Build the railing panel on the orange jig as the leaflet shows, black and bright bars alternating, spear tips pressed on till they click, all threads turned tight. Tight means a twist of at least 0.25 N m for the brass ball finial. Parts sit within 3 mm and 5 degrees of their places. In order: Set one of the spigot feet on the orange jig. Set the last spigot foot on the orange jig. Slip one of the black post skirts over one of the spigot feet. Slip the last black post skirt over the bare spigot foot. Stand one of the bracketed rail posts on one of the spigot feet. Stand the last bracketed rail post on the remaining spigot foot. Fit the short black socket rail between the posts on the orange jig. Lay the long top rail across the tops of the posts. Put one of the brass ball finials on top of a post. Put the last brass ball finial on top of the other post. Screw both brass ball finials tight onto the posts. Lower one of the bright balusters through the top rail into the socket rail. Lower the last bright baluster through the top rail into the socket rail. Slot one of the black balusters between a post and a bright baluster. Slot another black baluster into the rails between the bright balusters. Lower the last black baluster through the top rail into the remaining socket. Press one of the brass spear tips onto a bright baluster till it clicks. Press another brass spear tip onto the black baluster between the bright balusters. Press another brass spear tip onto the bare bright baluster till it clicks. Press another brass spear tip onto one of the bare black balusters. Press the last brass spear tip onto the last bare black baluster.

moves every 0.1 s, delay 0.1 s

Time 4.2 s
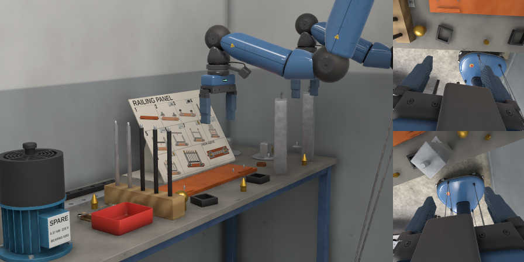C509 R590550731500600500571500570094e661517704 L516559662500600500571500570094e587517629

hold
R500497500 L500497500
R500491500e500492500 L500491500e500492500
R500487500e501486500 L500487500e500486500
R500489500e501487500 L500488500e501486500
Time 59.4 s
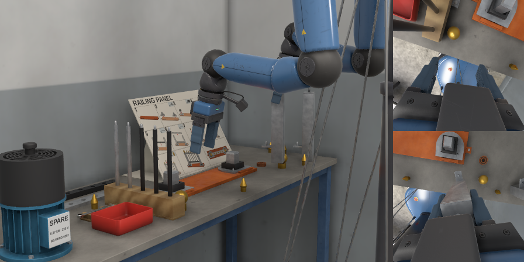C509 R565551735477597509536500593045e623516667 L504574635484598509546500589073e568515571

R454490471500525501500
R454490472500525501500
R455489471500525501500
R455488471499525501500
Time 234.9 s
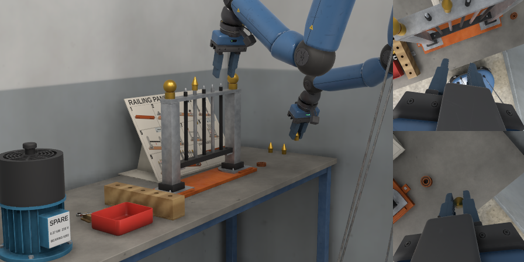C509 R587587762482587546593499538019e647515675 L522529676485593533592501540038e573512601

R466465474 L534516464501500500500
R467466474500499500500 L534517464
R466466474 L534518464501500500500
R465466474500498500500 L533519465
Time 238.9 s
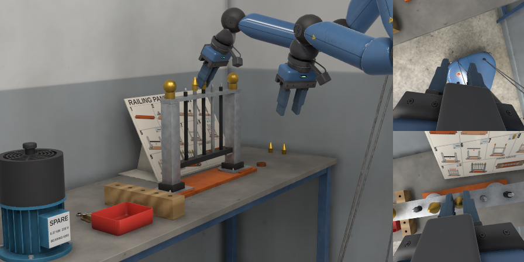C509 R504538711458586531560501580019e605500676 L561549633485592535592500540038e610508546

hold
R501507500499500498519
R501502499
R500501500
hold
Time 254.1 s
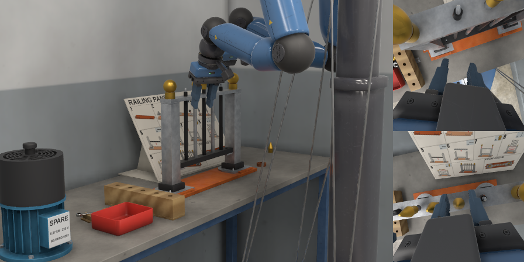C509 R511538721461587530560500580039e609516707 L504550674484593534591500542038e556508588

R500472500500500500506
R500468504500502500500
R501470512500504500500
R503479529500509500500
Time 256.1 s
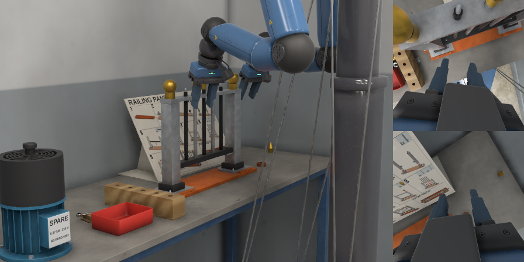C509 R547558791473587542585500553045e605516698 L504550674484593534591500542038e556508588

R526537530501506499500
R525537530501508499500
R526538530500509500500
R525538530500511500500
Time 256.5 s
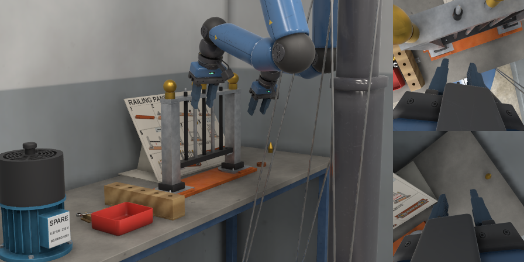C509 R560577806479587545590500543045e600516705 L504550674484593534591500542038e556508588

R525538530500512500500
R524537530500514500500
R523536530500515500500
R519531525500513500500
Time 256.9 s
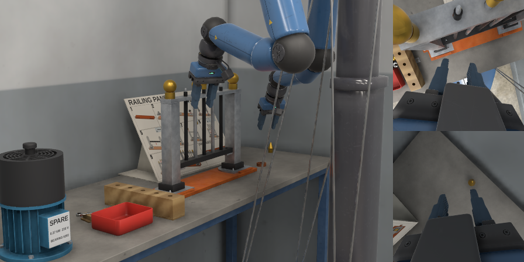C509 R571593819488587548597500524045e596516718 L504550674484593534591500542038e556508588

R515524519500510500500
R508513510500506500500
hold
hold
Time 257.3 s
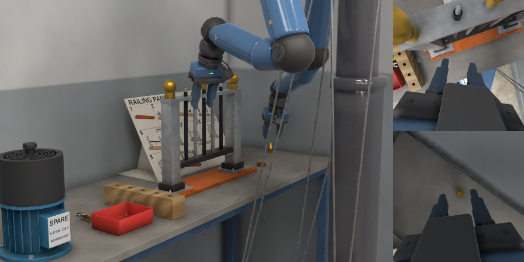C509 R576600825493587549599500514045e595514725 L504550674484593534591500542038e556508588

hold
R500512503
R499524507
R498527509
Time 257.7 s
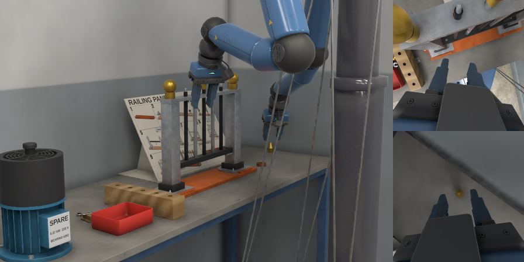C509 R575605826493587549599500514045e594513730 L504550674484593534591500542038e556508588

R498524508500500500460
R499518506500500500460
R500512503500500500460
R500505501
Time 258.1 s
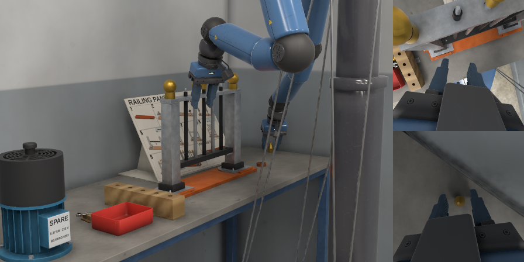C509 R575614829493587549599500514029e592509742 L504550674484593534591500542038e556508588

R500501500500500500471
hold
hold
hold
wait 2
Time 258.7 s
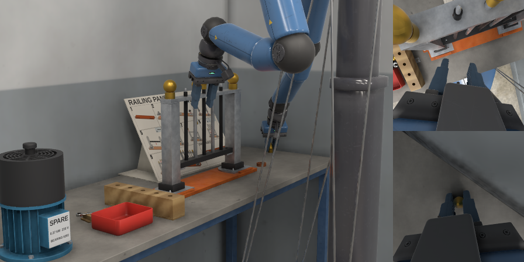C509 R575614829493587549599500514020e591509742 L504550674484593534591500542038e556508588

R500486500
R500471499
R498464496500499500500
R494462493500497500500
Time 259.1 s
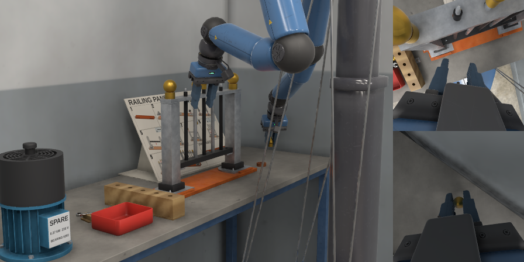C509 R574604828492587549599500515020e594513732 L504550674484593534591500542038e556508588

R485461485500492500500
R477462476500488501500
R473462471500487501500
R472462470499486501500
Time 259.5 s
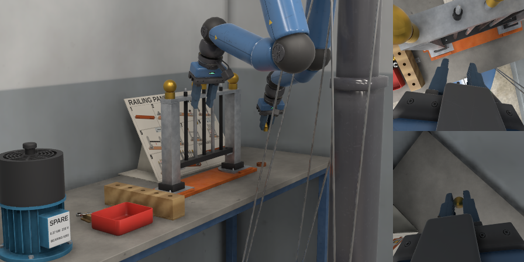C509 R566587819485587548595501530020e596516717 L504550674484593534591500542038e556508588

R472462469499486501500
R471463469499486501500
R471464468499487501500
R471465467499488501500
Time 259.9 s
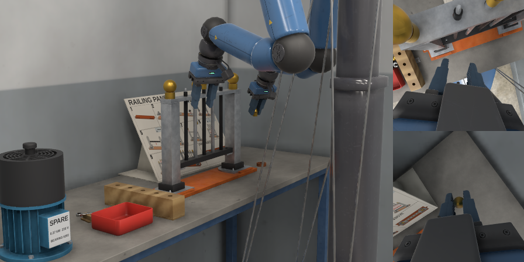C509 R553570805475587542587502548020e599516707 L504550674484593534591500542038e556508588

R471466466499488501500
R471467466499488501500
R471468465499489501500
R471468464499490501500
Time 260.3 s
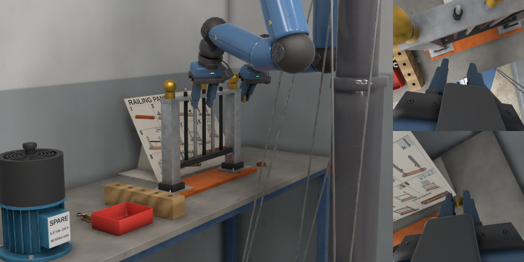C509 R540555790467587537578503563020e602516702 L504550674484593534591500542038e556508588

R471470462499491501500
R470472461499492501500
R470475460500493501500
R470478459500495501500
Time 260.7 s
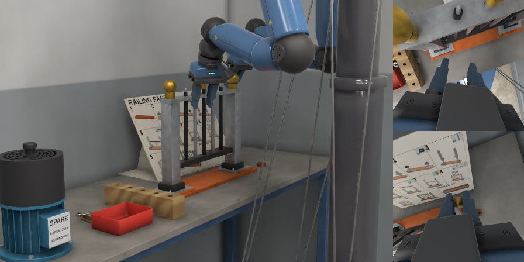C509 R527542773462587532570504572020e604516702 L504550674484593534591500542038e556508588

R471480457500497501500
R472482456500497500500
R476485453500497500500
R481486451500497500500
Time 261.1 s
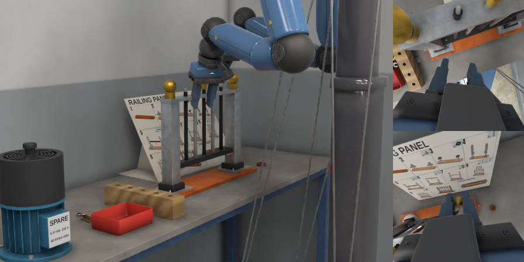C509 R515535754461586531567503574020e605516704 L504550674484593534591500542038e556508588

R492488449501496500500
R503491450501495499500
R514495460501495499500
R519499473501496499500
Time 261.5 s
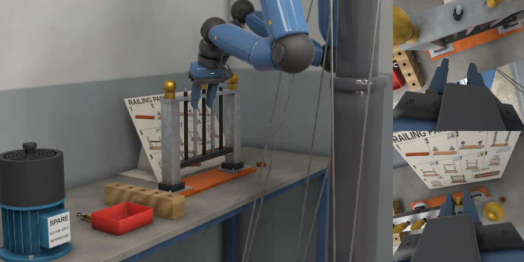C509 R516530733460586531562501579020e610516705 L504550674484593534591500542038e556508588

R513501486500497499500
hold
hold
hold
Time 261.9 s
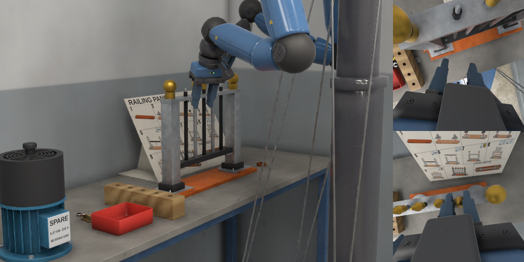C509 R519531730460587530560500580020e614515705 L504550674484593534591500542038e556508588

hold
hold
R501506500
R501512500
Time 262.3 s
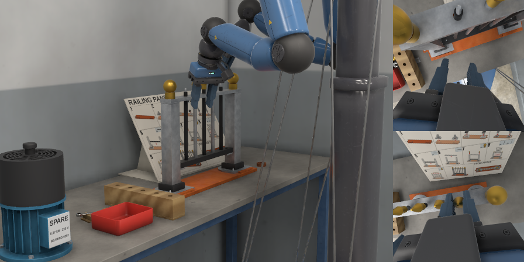C509 R519532730460587530560500580020e614515705 L504550674484593534591500542038e556508588

R500512500
R499511500
R500511500
R500511500
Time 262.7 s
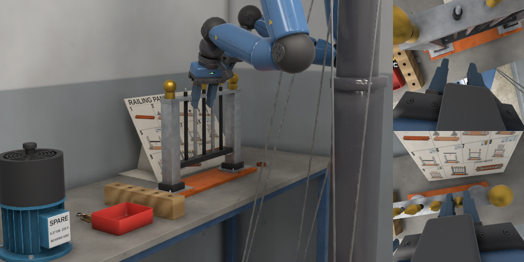C509 R519536730459586530560500580020e617515705 L504550674484593534591500542038e556508588

R500514501
R500517501
R499514501
hold
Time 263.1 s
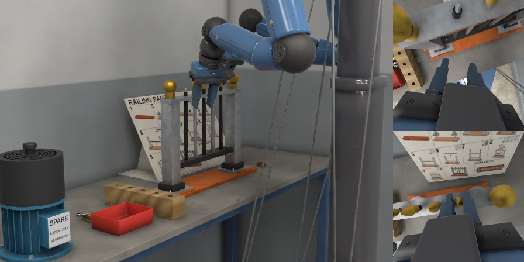C509 R519538730458585531560501580020e618514705 L504550674484592534591500542038e556508588

hold
R500507500499500497519
R501502499
R500501500
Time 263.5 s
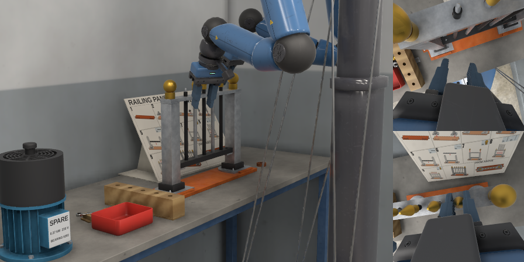C509 R519538730459586531560500580020e617515705 L504550674484593534591500542038e556508588

hold
hold
R501498499
hold
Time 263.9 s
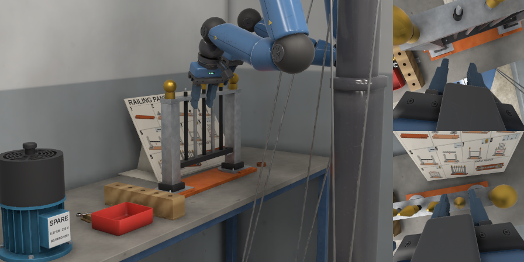C509 R519538730460587530560500580039e617515705 L504550674484593534591500542038e556508588

hold
hold
hold
hold
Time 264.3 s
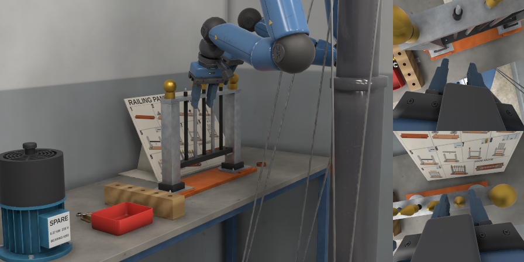C509 R519538730460587530560500580039e617515705 L504550674484593534591500542038e556508588

hold
R500488500 L492508490500504499490
R500476500 L482518479499508498500
R500474500 L476524474499510497500
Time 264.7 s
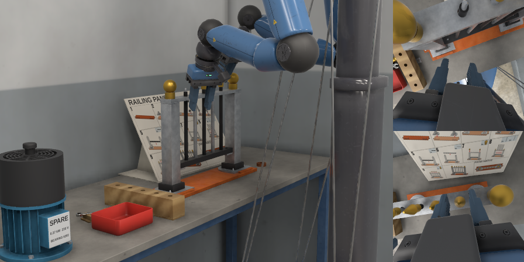C509 R519533730460587530560500580039e615515705 L500554670488593535593499536029e562508592

R500477500 L472526473498511497500
R500485500 L468528472497512497500
L465530472497512497500
L463531474496512496500
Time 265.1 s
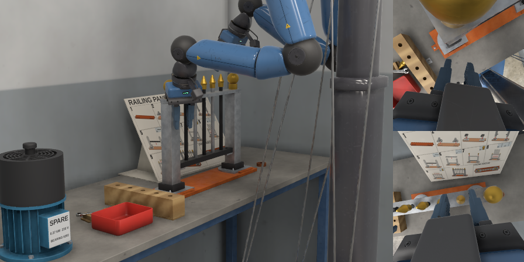C509 R519526730460587530560500580039e611516706 L486566658499594533598494519028e562512610

L462532477495512497500
L461531478495511497500
L461531478496511497500
L461531477497510498500
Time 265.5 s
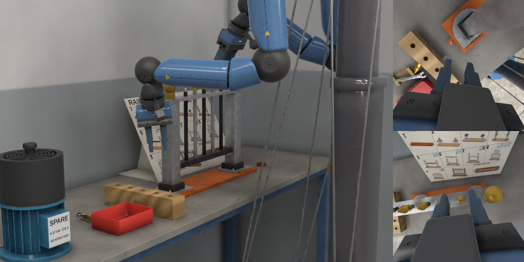C509 R519526730460587530560500580039e611516706 L469580648510596527599489502028e542516619

L462531476497509498500
L462530476497509498500
L463529476498509499500
L468526479498507499500
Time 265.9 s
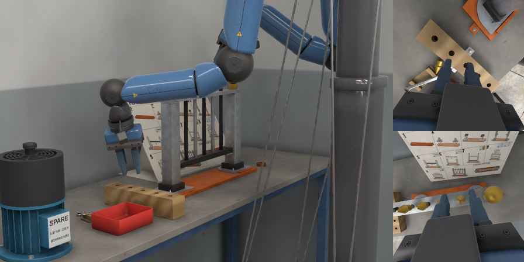C509 R519526730460587530560500580039e611516706 L451594638516596523598486488028e519515621

L476520483498505499500
L487511490499503499500
hold
L500500500
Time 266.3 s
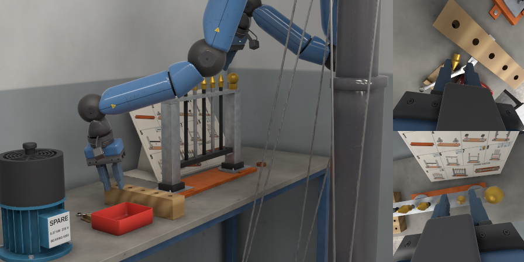C509 R519526730460587530560500580039e611516706 L444600633519596520597484483028e507512620

hold
hold
hold
L502510501496501504500
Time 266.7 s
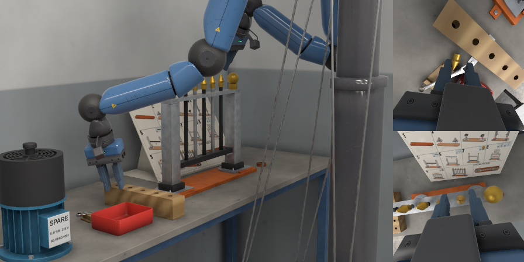C509 R519526730460587530560500580039e611516706 L445600633519596520597485484028e507512620

L503520502493502507500
L504523503
L503523502
L501518502
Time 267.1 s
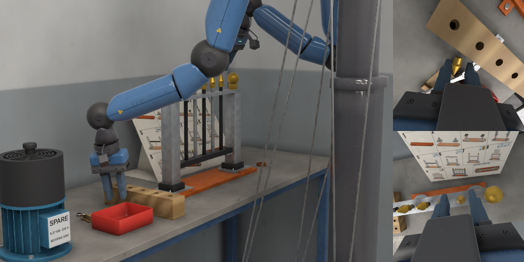C509 R519526730460587530560500580039e611516706 L446610634513598514598489483028e507512622

L501513501499500500472
L501510501
L501508501
L500504500
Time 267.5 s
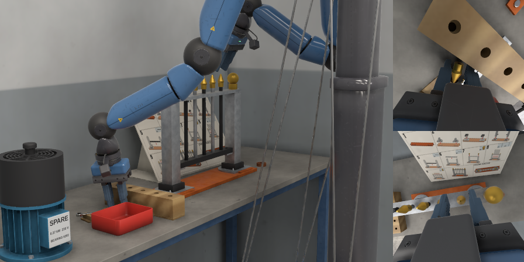C509 R519526730460587530560500580039e611516706 L446615635513598513598489483024e504511622

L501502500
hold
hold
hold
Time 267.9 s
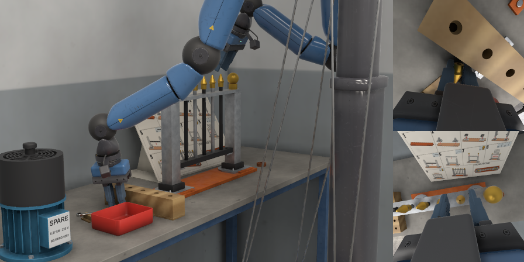C509 R519526730460587530560500580039e611516706 L446615635513598513598490483019e503511622

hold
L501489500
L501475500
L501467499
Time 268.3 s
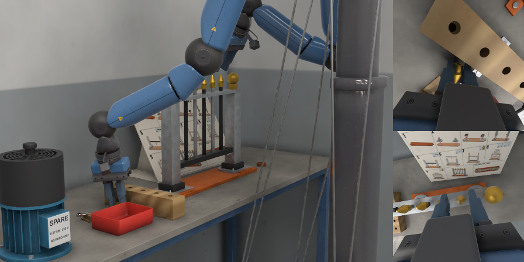C509 R519526730460587530560500580039e611516706 L446610635513598513598490483019e508512622

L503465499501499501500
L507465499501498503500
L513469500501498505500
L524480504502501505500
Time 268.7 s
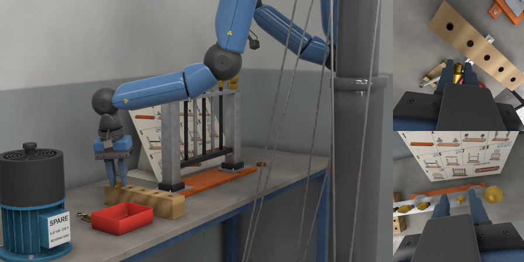C509 R519526730460587530560500580039e611516706 L449595634508599514599495485020e521515621

L534491508502505504500
L542499513502509503500
L547504516502513502500
L548507518501514501500
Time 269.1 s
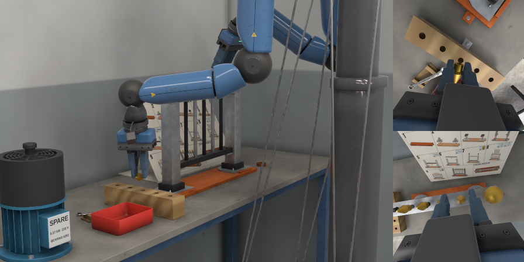C509 R519526730460587530560500580039e611516706 L467594639505599516596500472019e541516619

L548508518501515500500
L548509518502516500500
L548510519502516499500
L546512520500516499500
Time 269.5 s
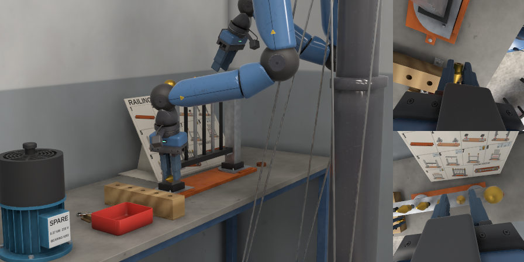C509 R519526730460587530560500580039e611516706 L488598647509598516586501450019e555514613

L545513521499516498500
L544516523498516497500
L539518525497517497500
L530518523495515497500
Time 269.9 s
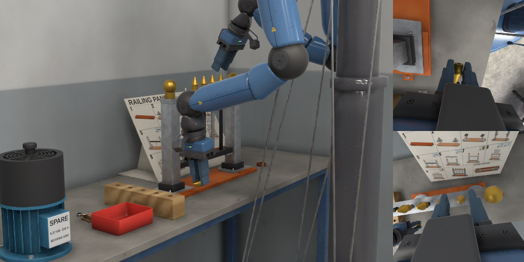C509 R519526730460587530560500580039e611516706 L508605657515599509571496429019e554513604

L519516519494511497500
L509509511
L502502504499501499500
L500500501500500499500
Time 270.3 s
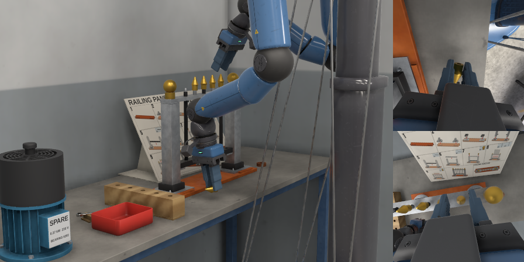C509 R519526730460587530560500580039e611516706 L513609662518598502563490423019e547514605

hold
L500501500
L500507500500499500500
L500513500500498500500
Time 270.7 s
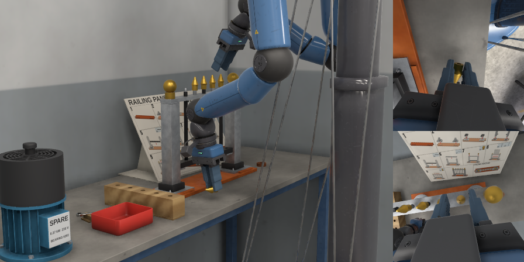C509 R519526730460587530560500580039e611516706 L513611662518598502563490423019e546515606

L499512500500498500500
L499508500
L500504500
hold
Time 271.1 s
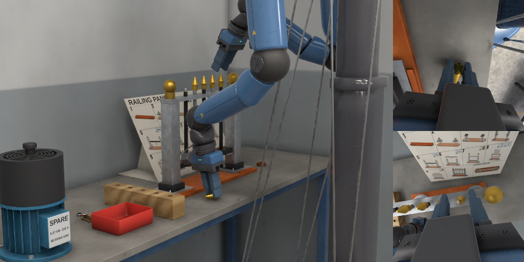C509 R519526730460587530560500580039e611516706 L513615662518598502565490425019e545515608

hold
L501500500500500500519
hold
hold
hold
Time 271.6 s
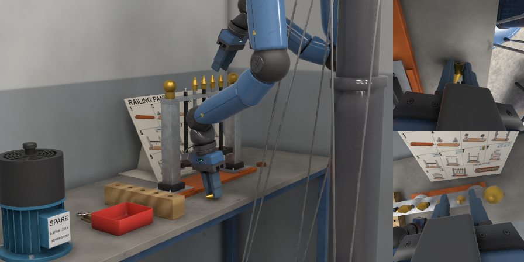C509 R519526730460587530560500580039e611516706 L513615662518598502565490425022e545515608

hold
hold
hold
hold
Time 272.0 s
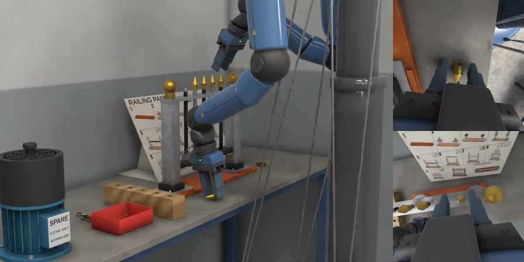C509 R519526730460587530560500580039e611516706 L513615662518598502565490425038e545515608

hold
hold
L500487500500500500506
L499474499500499500500
L499474495499492501500
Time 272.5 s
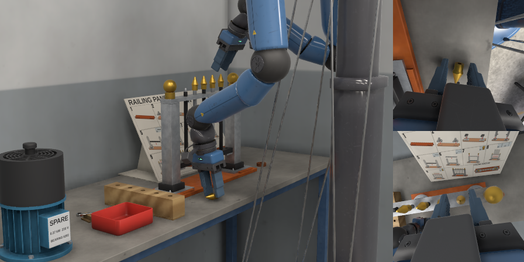C509 R519526730460587530560500580039e611516706 L513611662518598502565490425038e547514605

L498480491497484502500
L497488487496476503500
L496494485494469504500
L496497486493467503500
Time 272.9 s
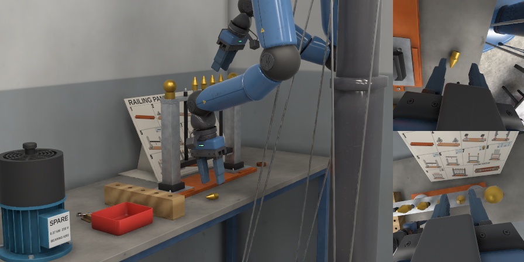C509 R519526730460587530560500580039e611516706 L512603657514599502584490447044e552513601

L497497488492467503500
L498497490492467502500
L499498491491467501500
L500499492491466500500
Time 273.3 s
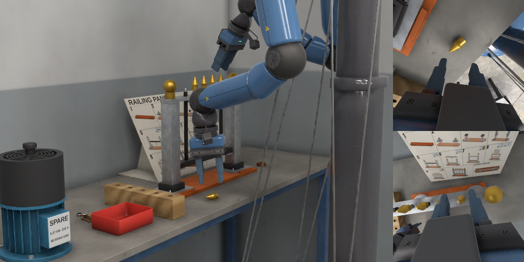C509 R519526730460587530560500580039e611516706 L510602652510599497599490497044e553512600

L501499494491466499500
L502499495491467497500
L501498497491467496500
L502498498491467495500
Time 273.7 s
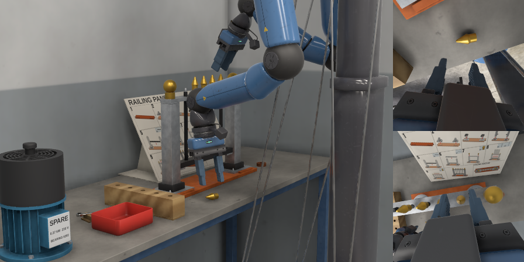C509 R519526730460587530560500580039e611516706 L511601650516598489587491548044e552513603

L503499499492467494500
L503499500493467493500
L503499500493468492500
L502499502494468491500
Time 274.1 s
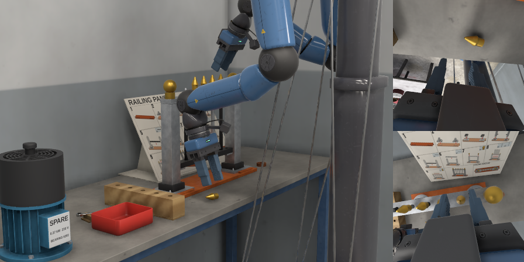C509 R519526730460587530560500580039e611516706 L512601649532594490552492585044e549515608

L502499503496468490500
L500499504497468490500
L500499505497468489500
L498499506499469488500
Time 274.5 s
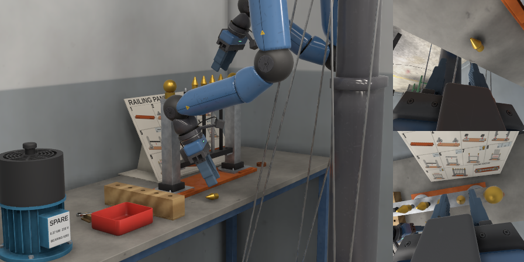C509 R519526730460587530560500580039e611516706 L512601651548588503503494600044e547515614

L496499507500469488500
L494500509501470488500
L492500510503471489500
L492500509503476490500
